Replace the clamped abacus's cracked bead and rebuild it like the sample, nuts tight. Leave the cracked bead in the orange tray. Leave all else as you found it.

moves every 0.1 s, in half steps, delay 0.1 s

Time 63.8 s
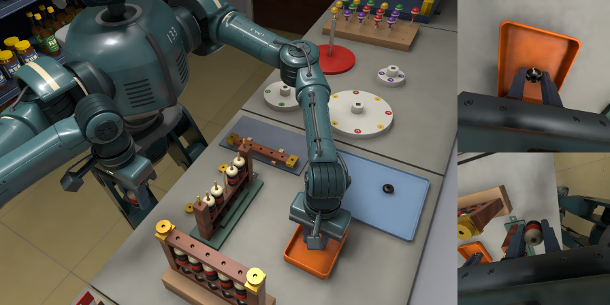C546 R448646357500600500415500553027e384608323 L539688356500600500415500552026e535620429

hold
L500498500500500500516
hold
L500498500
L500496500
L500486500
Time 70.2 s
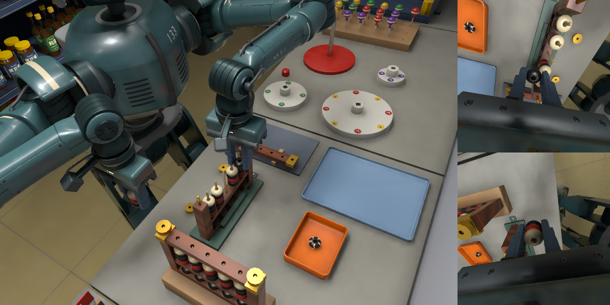C546 R448646357500600500415500553027e384608323 L495649382501600500413500549025e540594440

L479516497
L494516499500502500500
hold
hold
hold
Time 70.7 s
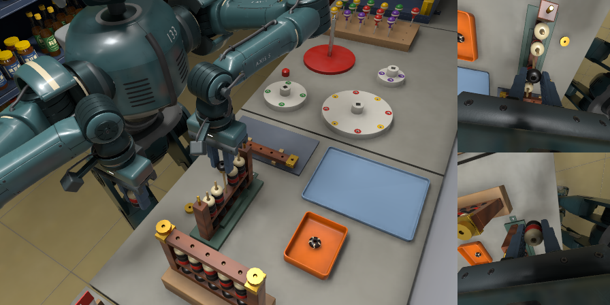C546 R448646357500600500415500553027e384608323 L490651382500600500415500552025e539595438

hold
hold
L500508500
L498516499
L499522497
L500526500
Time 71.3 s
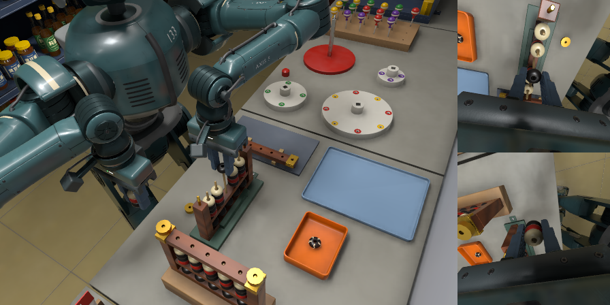C546 R448646357500600500415500553027e384608323 L490655382501600500415500552025e539597437

L500540500
L501554498
L500564500
L500564500e503528497
L500548500e503518499
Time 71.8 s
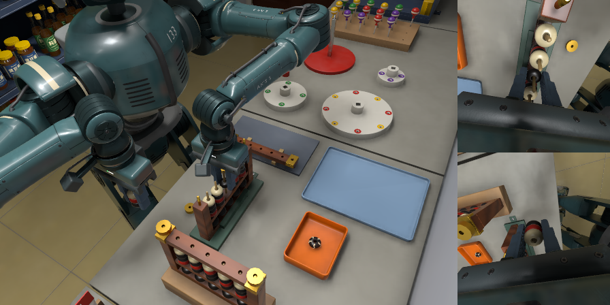C546 R448646357500600500415500553027e384608323 L490670382500600500415500552025e540604436

L500528500
L500514500
hold
hold
hold
R500498500 L500498500500500500517
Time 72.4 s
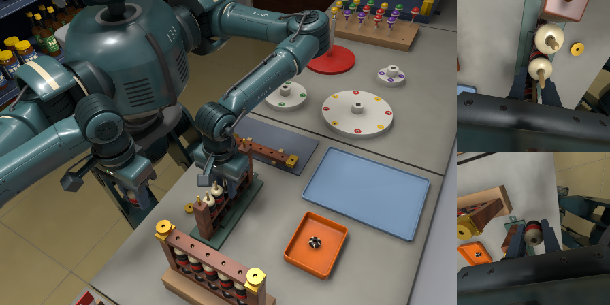C546 R448646357500600500415500553027e384608323 L490673382500600500415500552025e540606436

hold
L500498500
L500496500
L500486500
R500502500 L500468500
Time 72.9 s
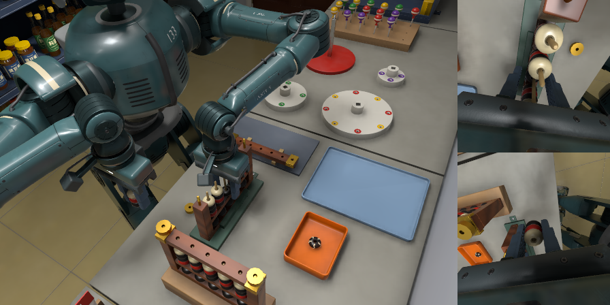C546 R448646357500600500415500553027e384608323 L490671382500600500415500552042e540605436

L500438500
L500414504500498500500
L504414511500490500500
L507426519500480500500e505454524
L510442526500472500500
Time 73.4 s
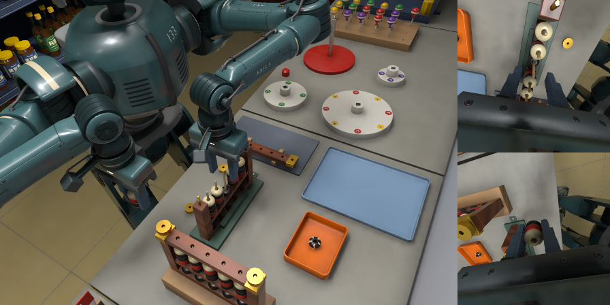C546 R448646357500600500415500553027e384608323 L491653383500600500412501548042e540595440

L514456533500466500500
L515470540502462501500
L517482545502462501500
L520492548500462500500
R501500503 L520498548500462500500
